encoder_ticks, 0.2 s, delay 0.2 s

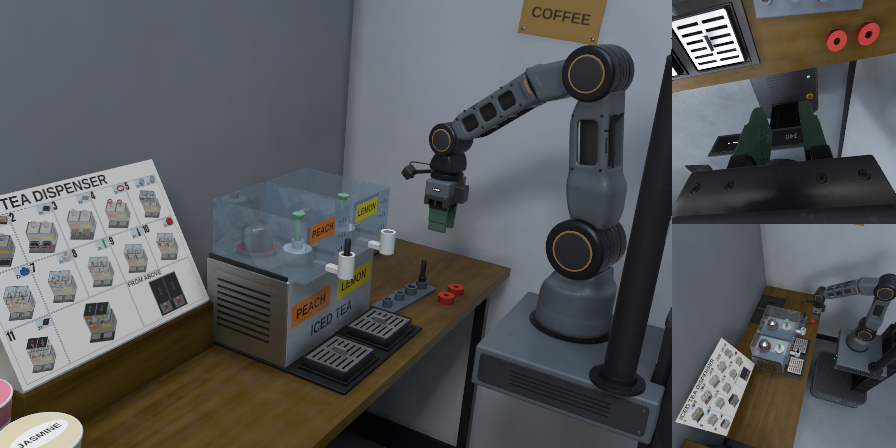R joints 12 0 127 1 53 -13, 378 -66 233, 0 1 -100, 0 -100 -1, 32. Torso joints 468. Base. Camera -187 1323 733, 49 -81 -33, -85 -53 6
2185,2046,3497,2057,2652,1905,32,468,0,0,2048

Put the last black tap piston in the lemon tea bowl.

2314,2235,3337,2049,2622,1781,32,468,0,0,2048
